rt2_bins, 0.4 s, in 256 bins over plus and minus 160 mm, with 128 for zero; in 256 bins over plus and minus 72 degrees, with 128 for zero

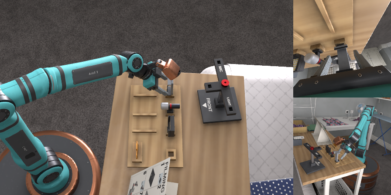R 646 216 82, 63 -8 -77, 13 99 0, 70. Camera 502 -669 1482, 4 51 -86, 99 -11 -2

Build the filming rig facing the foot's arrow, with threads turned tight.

0 140 127 113 128 128 128 92
